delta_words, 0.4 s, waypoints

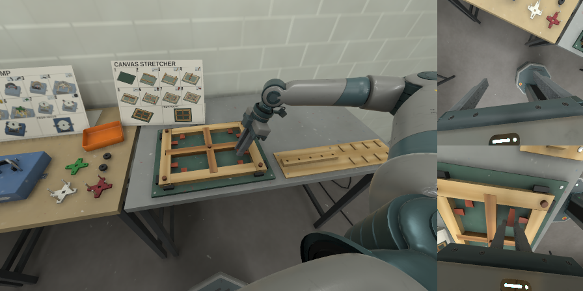R 84 515 471, -33 94 -5, 16 0 -99, 21. L -513 263 -3, 1 100 0, 75 0 66, 128. Base. Head -25 46. Camera 565, 0 72 69, 100 0 0

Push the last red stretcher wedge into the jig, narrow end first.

R left 3 down 14 cw 1 tipleft 1 close 3 L right 0 B500500500
